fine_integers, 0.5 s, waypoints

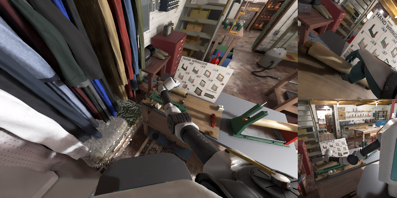R 693 -310 44, 16 -13 -98, 75 -63 20, 38, tips 15 20 124, 24 73 126, 6 74 125, -10 40 64, -21 39 58. Base. Head -8 48. Camera 89 -14 667, 63 -9 -77, -14 -99 0
69343,-30992,4363,26785,12484,1320,3826,1519,2024,12422,2382,7330,12554,620,7369,12512,-963,4012,6410,-2129,3943,5780,0,0,0,-1427,8417

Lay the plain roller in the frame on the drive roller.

69385,-30967,7618,26783,12481,1326,2265,2012,6547,10562,2082,4730,11754,520,4969,11612,-952,3998,5836,-2073,3942,5327,-2,1,-1,-1427,8417
